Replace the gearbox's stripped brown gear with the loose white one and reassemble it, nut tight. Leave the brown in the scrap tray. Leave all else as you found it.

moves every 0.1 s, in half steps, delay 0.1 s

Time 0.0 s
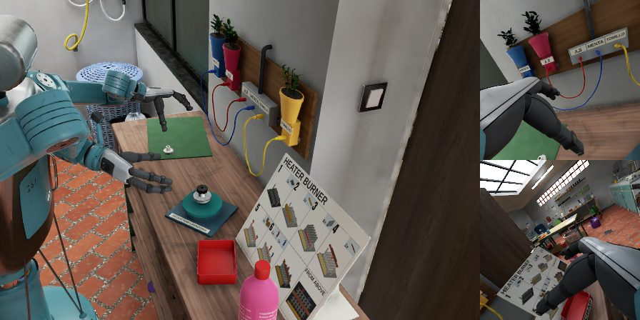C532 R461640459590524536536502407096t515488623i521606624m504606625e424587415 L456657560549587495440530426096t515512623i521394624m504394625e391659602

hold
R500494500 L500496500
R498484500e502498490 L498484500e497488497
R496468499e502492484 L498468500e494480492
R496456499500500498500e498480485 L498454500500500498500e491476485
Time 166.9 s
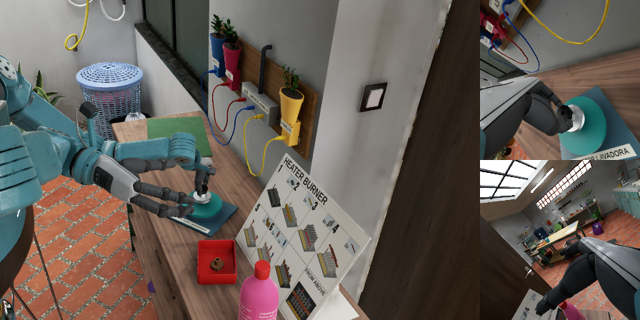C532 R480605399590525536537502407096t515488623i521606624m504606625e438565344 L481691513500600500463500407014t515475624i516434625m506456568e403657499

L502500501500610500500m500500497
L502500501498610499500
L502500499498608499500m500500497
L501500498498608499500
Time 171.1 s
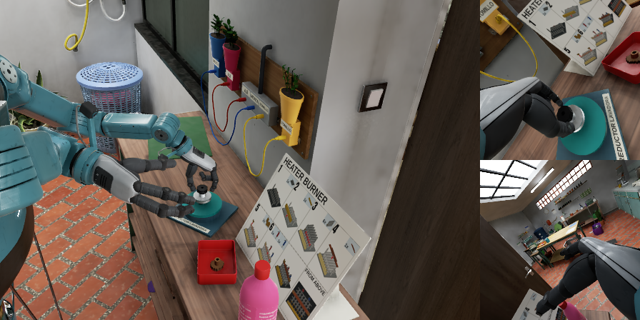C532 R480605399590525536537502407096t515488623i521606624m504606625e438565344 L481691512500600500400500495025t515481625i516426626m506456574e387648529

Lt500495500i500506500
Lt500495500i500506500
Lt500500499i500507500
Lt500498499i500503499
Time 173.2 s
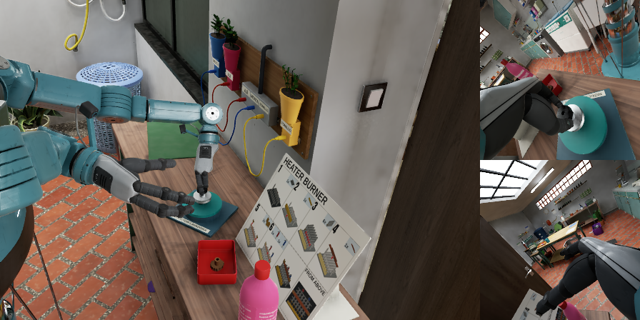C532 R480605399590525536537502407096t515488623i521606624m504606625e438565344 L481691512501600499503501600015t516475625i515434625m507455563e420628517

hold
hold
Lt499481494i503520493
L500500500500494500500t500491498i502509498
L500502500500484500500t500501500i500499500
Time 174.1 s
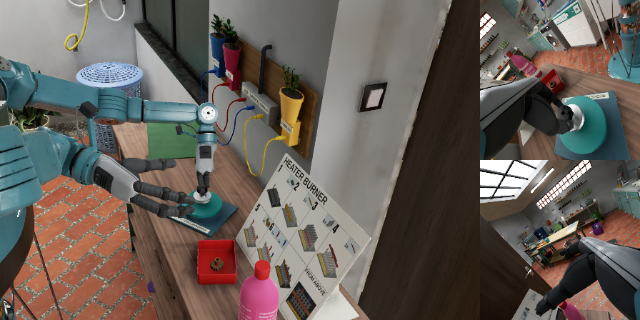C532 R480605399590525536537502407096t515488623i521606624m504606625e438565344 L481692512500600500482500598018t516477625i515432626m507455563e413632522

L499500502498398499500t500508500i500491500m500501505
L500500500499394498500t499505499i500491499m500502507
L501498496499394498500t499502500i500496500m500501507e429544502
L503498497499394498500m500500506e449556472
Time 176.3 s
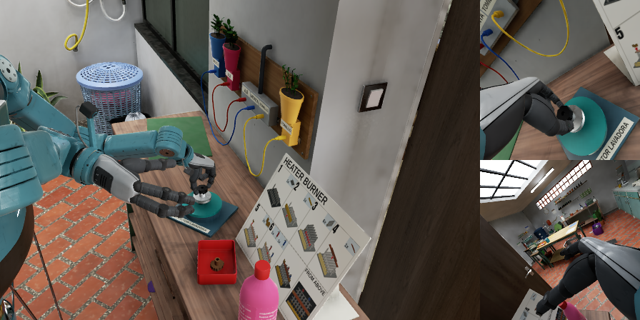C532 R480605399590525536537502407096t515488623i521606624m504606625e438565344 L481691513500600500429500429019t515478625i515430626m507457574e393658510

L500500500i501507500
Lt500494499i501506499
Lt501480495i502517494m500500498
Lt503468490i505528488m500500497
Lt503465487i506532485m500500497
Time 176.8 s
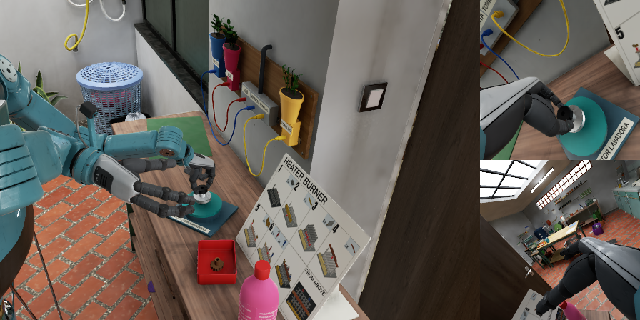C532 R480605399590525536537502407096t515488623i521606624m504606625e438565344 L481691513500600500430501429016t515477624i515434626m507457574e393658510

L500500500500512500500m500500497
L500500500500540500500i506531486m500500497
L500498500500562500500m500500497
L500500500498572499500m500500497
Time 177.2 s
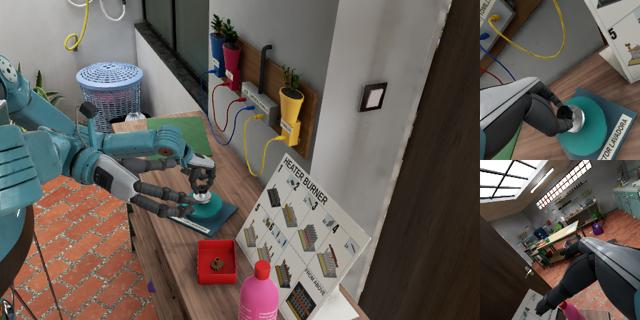C532 R480605399590525536537502407096t515488623i521606624m504606625e438565344 L481692513500600501421500438014t515475624i515435625m507457570e391657512

L500500500498572499500
L500500500500572500500m500500497
L500500500500564500500
L500498500500546500500m500500497
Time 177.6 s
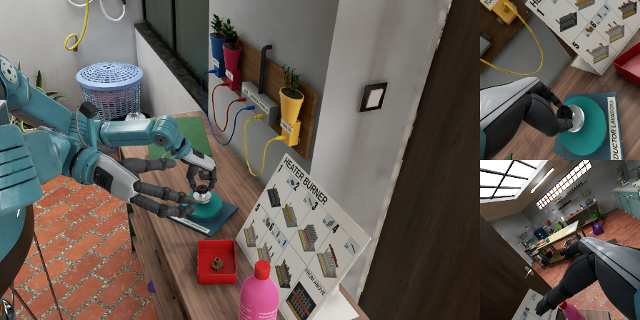C532 R480605399590525536537502407096t515488623i521606624m504606625e438565344 L481692512500600500401500485014t515475624i515435625m507456566e387652523

L500498500500532500500
L500498500500526500500
L500500500498526499500m500499499
L500500500498526499500
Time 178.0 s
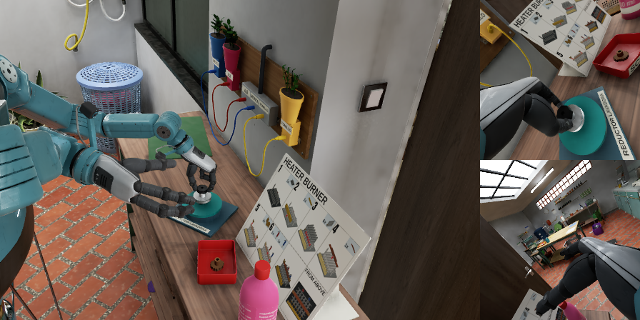C532 R480605399590525536537502407096t515488623i521606624m504606625e438565344 L481692512500600500401500513014t515475624i515435625m507457564e387648528

L500498500500526500500
L500498500500526500500
L500500500500522500500
L498498499500516500500
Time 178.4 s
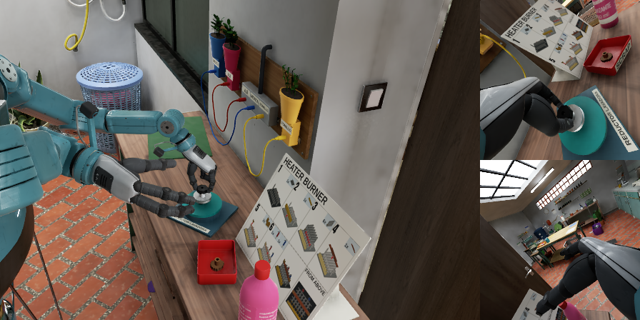C532 R480605399590525536537502407096t515488623i521606624m504606625e438565344 L481692512500600500405500531015t517475624i515435625m507456563e388646530

L498498499500512500500
L501500498500510500500
L501498498500508500500
L499498498500508500500
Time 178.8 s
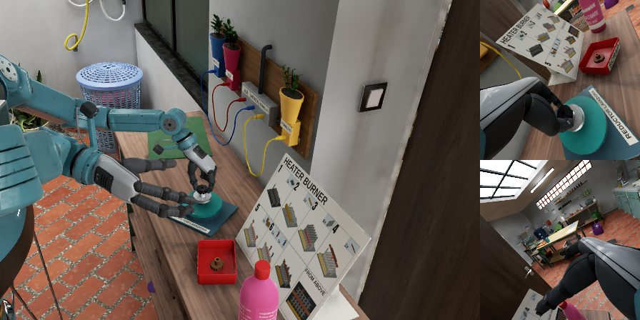C532 R480605399590525536537502407096t515488623i521606624m504606625e438565344 L481692512500600500408500540015t518475624i515435625m507456563e389645530

L500500500500498500500
hold
hold
Lt500467488i506532486
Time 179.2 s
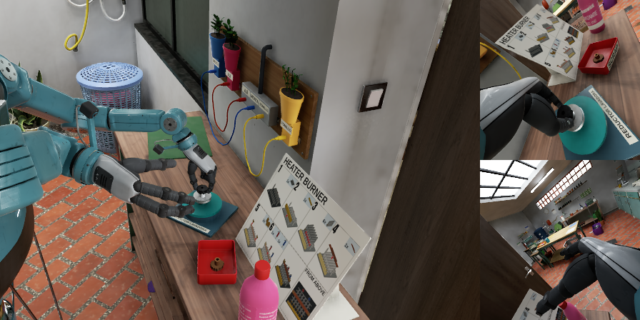C532 R480605399590525536537502407096t515488623i521606624m504606625e438565344 L481692512500600500408500540015t517475624i515435625m507456563e389645530

hold
L500500500500504500500
L500500500500514500500
L500500500500522500500
L500500500500526500500
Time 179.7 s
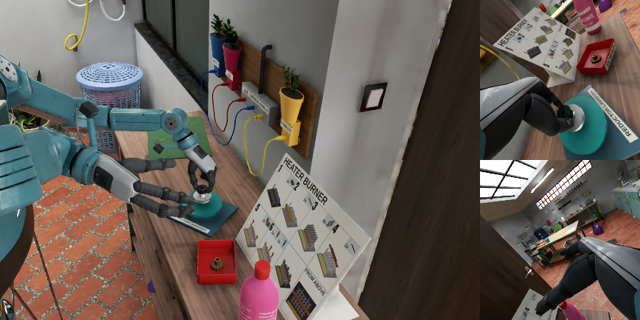C532 R480605399590525536537502407096t515488623i521606624m504606625e438565344 L481692512500600500411500545015t518475624i515435625m507456563e390644530

L500500500500528500500
L501500498500528500500t498467487i506533485
L499500498500524500500
L498500499500518500500
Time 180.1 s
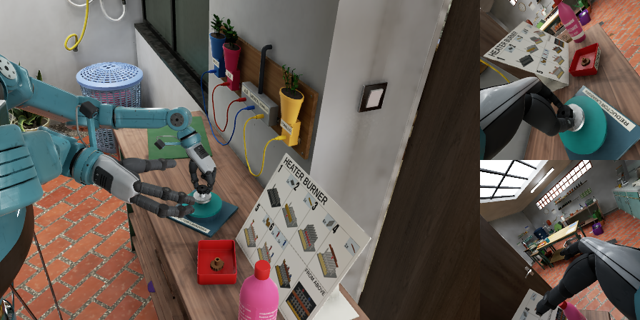C532 R480605399590525536537502407096t515488623i521606624m504606625e438565344 L482692512500600500421500561015t519475624i515435625m507456563e393643530

L498500499500514500500
L498500499500512500500
L500500500500496500500t495467488
hold
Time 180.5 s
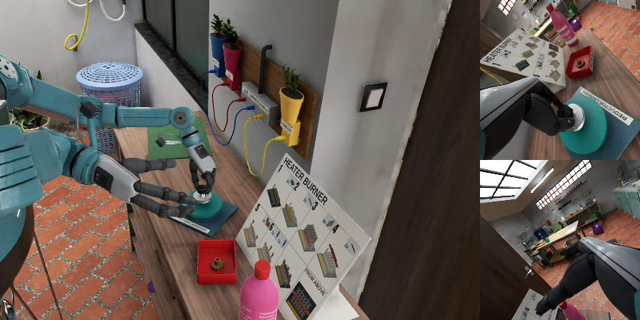C532 R480605399590525536537502407096t515488623i521606624m504606625e438565344 L482692512501600500426500567015t520475624i515434625m507456563e395642529

hold
L500500500500502500500
hold
L500500500500504500500
L500500500500510500500
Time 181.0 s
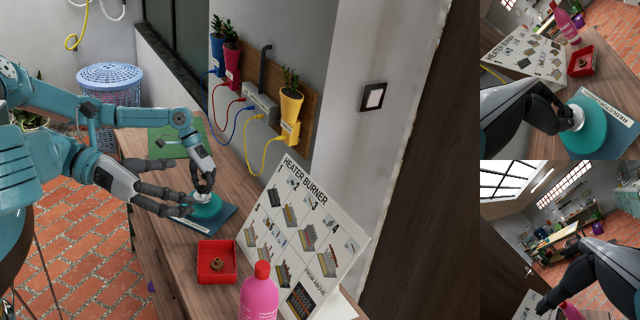C532 R480605399590525536537502407096t515488623i521606624m504606625e438565344 L482692512500600500423500564015t519475624i515435625m507456563e394642530

L498500499500514500500
L498500499500512500500t494467487
hold
hold
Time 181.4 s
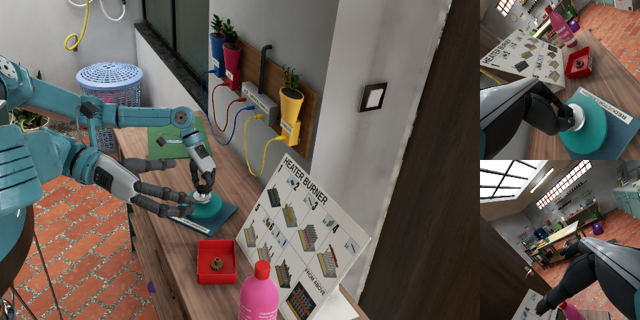C532 R480605399590525536537502407096t515488623i521606624m504606625e438565344 L482692513500600500428500569015t520475624i515434625m507456563e395642529

hold
Lt492468487i506534484
hold
L500500500500504500500
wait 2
Lt495480494i504522492
Lt499497499i501504499
Lt500501500i500499500
Lt499502500i500499500
L499500498i500499500
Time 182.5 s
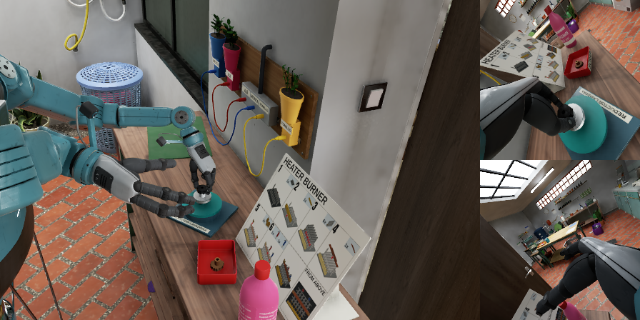C532 R480605399590525536537502407096t515488623i521606624m504606625e438565344 L482692513500600500428500570017t521476624i515432626m507456563e395642529

Lt499502500i501498500
Lt497506500i500493500m500501503
Lt496511500i501487499m500501506
Lt496510500m500500506
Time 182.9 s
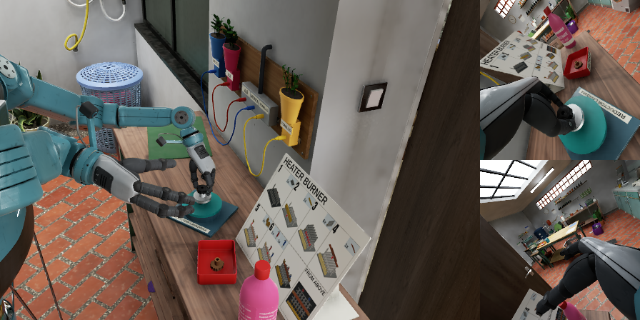C532 R480605399590525536537502407096t515488623i521606624m504606625e438565344 L481692512500600500429500570024t519481624i515427626m507456565e395642529

Lm499500506
Li500498500m499500505
Lm500500504
L500494500t499500500
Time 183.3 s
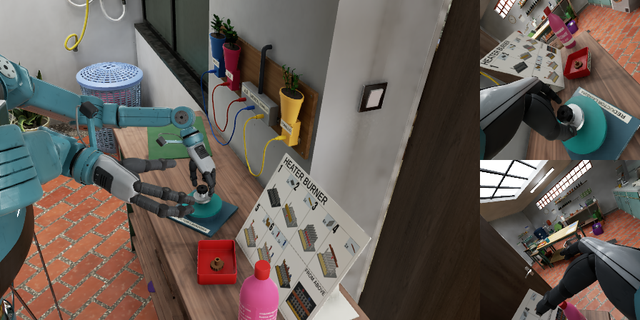C532 R480605399590525536537502407096t515488623i521606624m504606625e438565344 L481692512500600500429500570036t516489624i516418625m506457572e395642529

L500482500
L498466501
L489446503499496498500
L476438506496488493500
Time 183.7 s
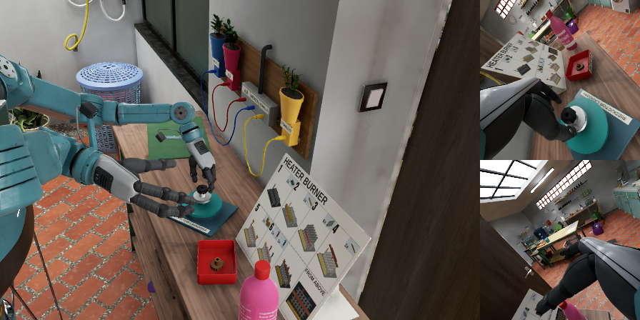C532 R480605399590525536537502407096t515488623i521606624m504606625e438565344 L481687512501600500428500570037t515489624i515418625m507456574e395641530

L459452508493478488500
L448468509489472485500
L441476511488468482500
L437478510489468480500
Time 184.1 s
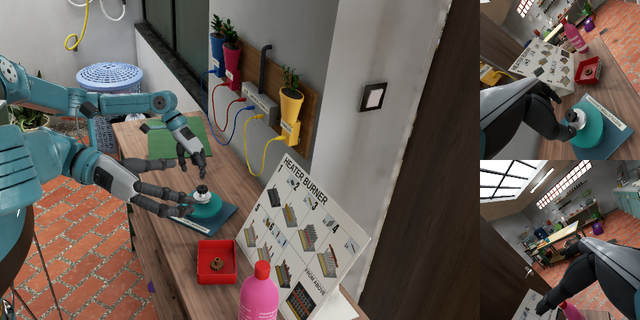C532 R480605399590525536537502407096t515488623i521606624m504606625e438565344 L473677514511599496418511557037t515489624i515418625m507456574e382639538

L437480510489468480500
L440482509489470480500
L442484508490472483500
L451486506491476487500
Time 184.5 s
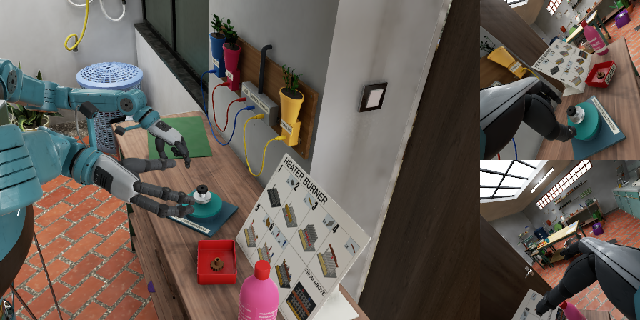C532 R480605399590525536537502407096t515488623i521606624m504606625e438565344 L461672516526596492411527536037t515489624i515418625m507456574e359636543

L467490506494482492500
L482496504497490495500
L491500502499494498500
L494500500
